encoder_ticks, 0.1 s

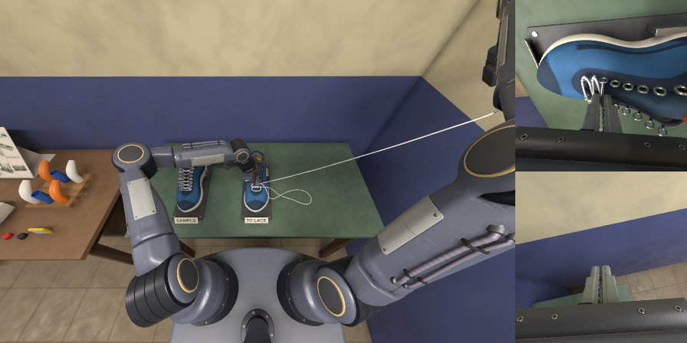R joints -15 16 -40 52 -47 92 -115, 397 -565 587, -9 -64 -77, -99 14 0, 3. L joints 22 70 60 98 -73 62 -33, 470 1 136, 0 -29 -96, 99 -16 5, 4. Torso joints 579. Base. Head 0 54. Camera 46 -1 803, 59 0 -81, 0 -100 0
1874,2224,1593,2639,1518,3099,737,3,2295,2850,2732,3158,1213,2753,1672,4,579,0,0,2048,2048,2662

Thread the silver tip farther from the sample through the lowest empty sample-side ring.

1874,2225,1593,2639,1518,3099,737,0,2300,2847,2729,3155,1219,2758,1667,0,579,0,0,2048,2048,2662
